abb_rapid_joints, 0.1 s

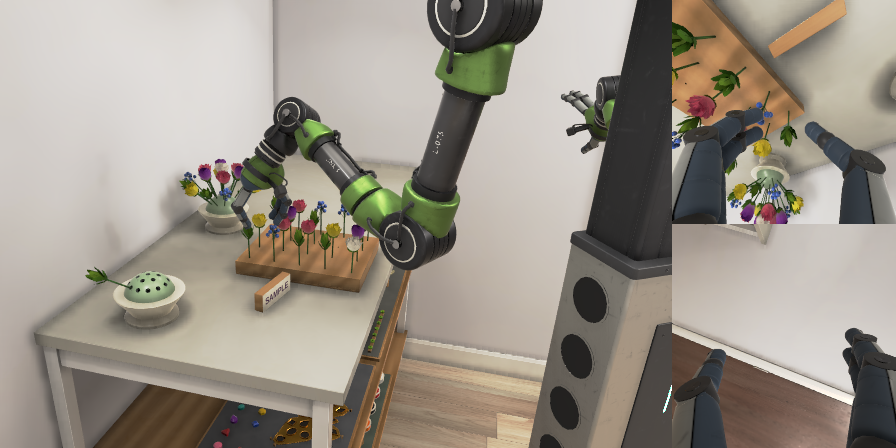R joints 17 -6 138 -13 -92 -19, 537 -381 1162, 94 -25 -22, 29 31 90, 126, tips 0 -75 146, 12 74 147, -12 74 147. L joints 26 6 115 -32 -96 -110, 470 461 1001, 24 -1 -97, -20 98 -6, 46, tips 0 32 145, 12 -31 147, -12 -31 147. Torso joints 708. Base. Camera -648 676 1471, 87 -30 -39, -31 -95 3
T_ROB_R: MoveAbsJ [17.1,-6.0,138.3,-12.6,-92.3,-19.4], vmax, fine, tool0;
T_ROB_R: g_MoveTo 126.1;
T_ROB_R: Set_thumb [0.0,-74.9,145.6];
T_ROB_R: Set_index [11.5,73.7,146.7];
T_ROB_R: Set_middle [-11.5,73.7,146.7];
T_ROB_L: MoveAbsJ [26.4,5.6,115.0,-32.3,-96.5,-110.4], vmax, fine, tool0;
T_ROB_L: g_MoveTo 45.8;
T_ROB_L: Set_thumb [0.0,32.1,145.4];
T_ROB_L: Set_index [11.5,-31.1,147.1];
T_ROB_L: Set_middle [-11.5,-30.5,146.6];
Set_torso [708.0];
Set_base [0.0,0.0,0.0];

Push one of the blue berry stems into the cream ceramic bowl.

T_ROB_R: MoveAbsJ [17.2,-6.1,138.3,-12.5,-92.2,-19.4], vmax, fine, tool0;
T_ROB_R: Set_index [11.5,73.6,146.8];
T_ROB_R: Set_middle [-11.5,73.6,146.8];
T_ROB_L: MoveAbsJ [20.1,5.7,112.8,-37.1,-97.6,-106.7], vmax, fine, tool0;
T_ROB_L: g_MoveTo 46.1;
T_ROB_L: Set_thumb [0.0,32.1,145.3];
T_ROB_L: Set_index [11.5,-31.8,147.0];
T_ROB_L: Set_middle [-11.5,-30.6,146.5];
Set_base [0.0,0.1,0.0];
